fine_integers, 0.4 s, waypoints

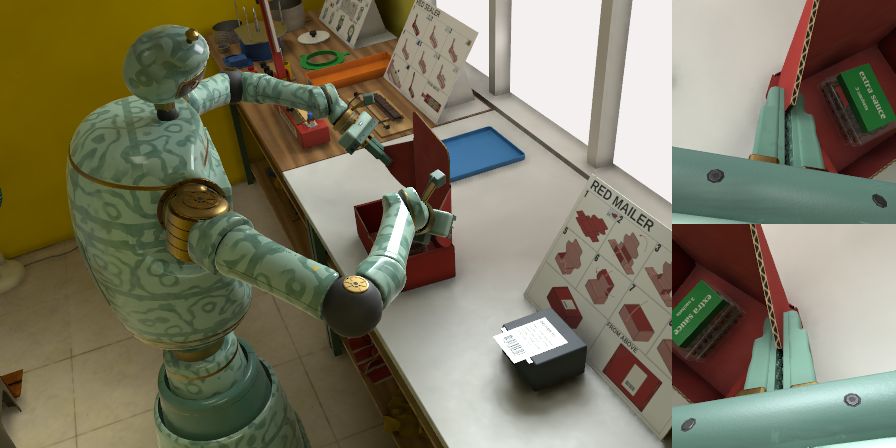R 551 -165 959, 55 48 -68, 65 -76 -1, 2. L 560 149 958, 53 -51 -68, -68 -73 1, 2. Base. Camera 66 -1258 1845, 19 79 -58, 94 -32 -13
55085,-16462,95856,-24847,-9167,-10760,221,56029,14917,95798,24468,-9570,10635,228,0,0,0

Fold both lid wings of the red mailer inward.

53790,-13282,95884,-27849,-2865,-12276,0,54497,11913,95733,27611,-3322,11892,0,-4,-4,1
